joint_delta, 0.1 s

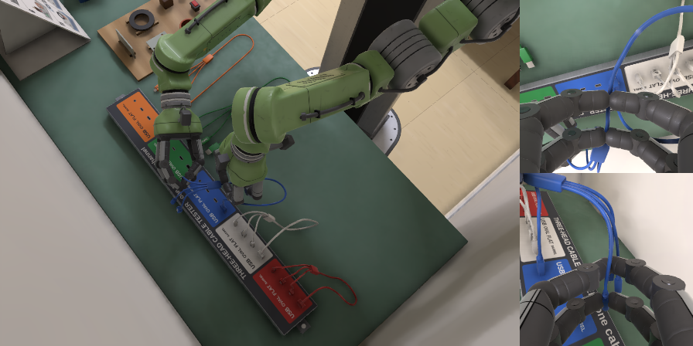R joints 7 -13 46 54 81 -61 13, 640 -89 89, 68 63 -37, 73 -62 28, 0, tips 18 0 144, 18 7 148, -18 6 145, -18 -9 145. L joints -20 13 53 45 136 128 34, 588 4 143, 13 -8 -99, 51 86 0, 0, tips 18 9 131, 18 -5 132, -18 -7 132, -18 7 132. Torso joints 732. Base. Camera 829 185 980, -32 -17 -93, -61 79 6

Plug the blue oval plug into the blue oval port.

R513547500452543375540500t500538466i500444437m500447444r500553447 L505512491492507492490500t500493495i500511493m500511493r500489493 B500500500
